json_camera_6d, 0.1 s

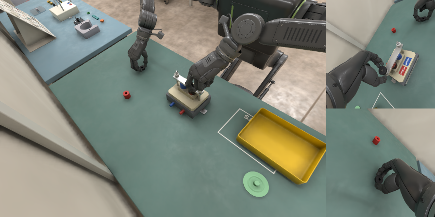R -109 -214 870, 13 55 83, -72 63 -30, 21, tips 15 27 125, 24 63 125, 7 64 125, -11 43 56, -22 42 51. L 132 -81 589, 12 55 82, 98 -22 0, 34, tips 15 -22 124, 23 -71 126, 7 -71 126, -10 -40 66, -21 -40 59. Base. Camera 606, -13 -55 -83
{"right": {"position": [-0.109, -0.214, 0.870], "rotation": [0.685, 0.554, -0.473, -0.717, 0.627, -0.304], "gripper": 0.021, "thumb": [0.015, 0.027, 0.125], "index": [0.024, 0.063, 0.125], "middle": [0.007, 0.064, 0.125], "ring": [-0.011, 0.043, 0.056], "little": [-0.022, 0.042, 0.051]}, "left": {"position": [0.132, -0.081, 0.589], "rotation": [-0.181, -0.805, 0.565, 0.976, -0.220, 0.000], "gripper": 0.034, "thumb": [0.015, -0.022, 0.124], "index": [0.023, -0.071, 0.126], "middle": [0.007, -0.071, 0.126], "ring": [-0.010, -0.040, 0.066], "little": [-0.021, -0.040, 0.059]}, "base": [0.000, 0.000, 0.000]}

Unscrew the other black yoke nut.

{"right": {"position": [-0.110, -0.214, 0.870], "rotation": [0.685, 0.554, -0.473, -0.717, 0.627, -0.304], "gripper": 0.007, "thumb": [0.017, 0.049, 0.118], "index": [0.022, 0.054, 0.123], "middle": [0.006, 0.051, 0.119], "ring": [-0.011, 0.043, 0.056], "little": [-0.022, 0.042, 0.051]}, "left": {"position": [0.131, -0.081, 0.589], "rotation": [-0.178, -0.808, 0.561, 0.976, -0.217, -0.003], "gripper": 0.034, "thumb": [0.015, -0.022, 0.124], "index": [0.023, -0.071, 0.126], "middle": [0.007, -0.072, 0.126], "ring": [-0.010, -0.040, 0.066], "little": [-0.021, -0.040, 0.060]}, "base": [0.000, 0.000, 0.000]}
